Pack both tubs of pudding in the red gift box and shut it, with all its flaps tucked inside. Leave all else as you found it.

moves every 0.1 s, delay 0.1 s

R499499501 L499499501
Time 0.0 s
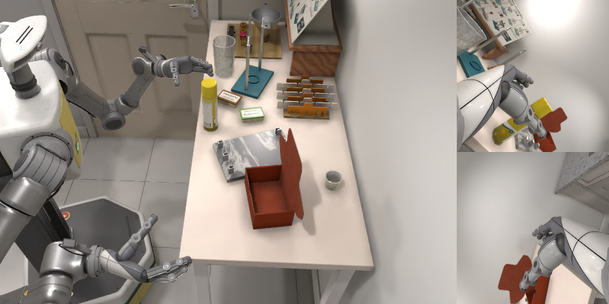C548 R466699364577484562564527428104t509490633i525612635m507613635r489613631e337742339 L469710526546484412413511453103t509510633i525388635m506387635r489387631e376793566

R499498501 L499498501
R499494501e500495500 L499495501e500496500
R498489500e500490500 L498490500e499491499
R498485500e499486501 L498485500e499486499
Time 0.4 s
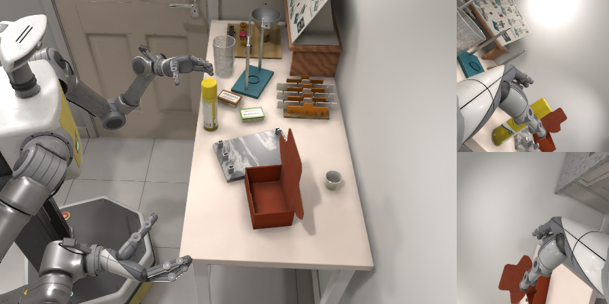C548 R467697364577484562564528428104t509490633i525612635m507613635r489613631e337740339 L469708526546485412413511453103t509510633i525388635m506387635r489387631e377791566

R498481501e500482500 L498481501e499482500
R499477501e501479499 L499477501e501478501
R499473501e502476498 L499474501e504477501
R499474501e501477498 L499475500e504478501
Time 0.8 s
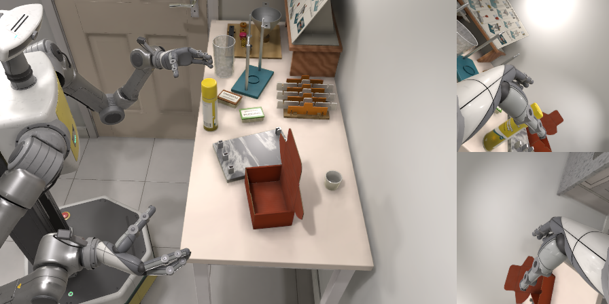C548 R467688364577484562564527428104t509490633i525612635m507613635r489613631e338731338 L469698526546485412413511453103t509510633i525388635m506387635r489387631e377782566

R499477501e500479499 L499477500e501479500
R498477500e500479500 L498477501e501478500
R498477500e500479500 L498477501e501479500
R498479501e500480500 L499479501e500480500
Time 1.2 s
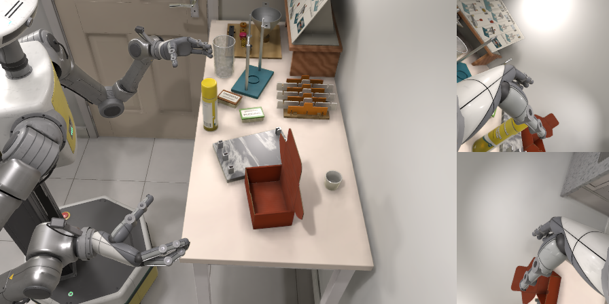C548 R466678364577484562564528428104t509490633i525612635m507613635r489613631e338722338 L469688526546485412413511453103t509510633i525388635m506387635r489387631e378773566

R499480501e500481501 L499481501e498480500
R499479501e500480500 L499479501e499479500
R498477500e500478500 L498477500e501478500
R498477501e500479500 L498478500e500479499
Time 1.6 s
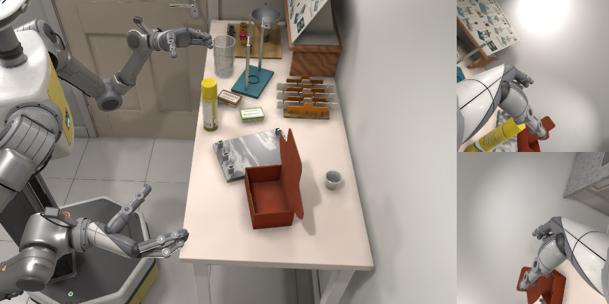C548 R466668364577484562564528428104t509490633i525612635m507613635r489613631e338713338 L469678526546485412413511453103t509510633i525388635m506387635r489387631e378764566

R499477501e501479500 L498478501e500479499
R499477501e501478500 L499477501e501478500
R498478500e500479500 L499478501e500479500
R498478500e500479500 L499479501e500479500
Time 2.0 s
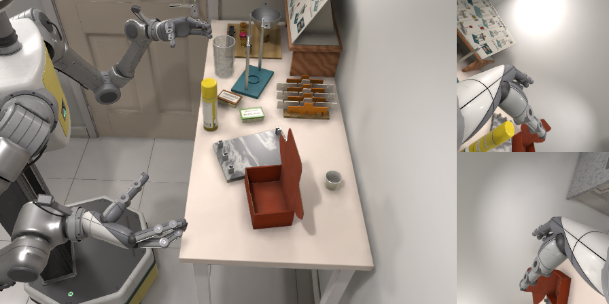C548 R467660364577484562564528428104t509490633i525612635m507613635r489613631e338704338 L469670526546485412413511453103t509510633i525388635m506387635r489387631e378755566

R498478501e500479500 L498478501e500479500
R499478501e501479500 L498478500e500479500
R499478501e500479500 L499479500e500479500
R499479501e500480500 L499480501e499480499
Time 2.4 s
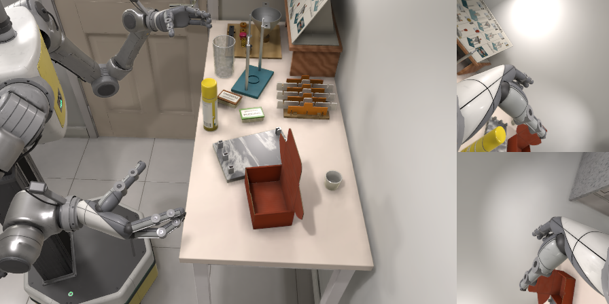C548 R467650364577484562564528428104t509490633i525612635m507613635r489613631e338695338 L469660526546485412413511453103t509510633i525388635m506387635r489387631e378746566

R498479501e500480500 L498479501e499480499
R498478501e500480500 L498478501e500479500
R498477501e500479500 L498478501e500479500
R498478501e500479500 L499478501e500479500
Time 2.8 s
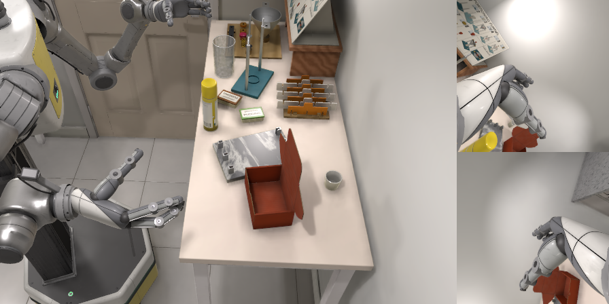C548 R467642364577484562564528428104t509490633i525612635m507613635r489613631e338686338 L469653526546485412413511453103t509510633i525388635m506387635r489387631e378737566

R498480501e499480501 L499480501e499480499
R499483500e499482502 L498484500e495481498
R499487500e499487502 L498488500e495486498
R498493501e499493501 L498493501e498492499
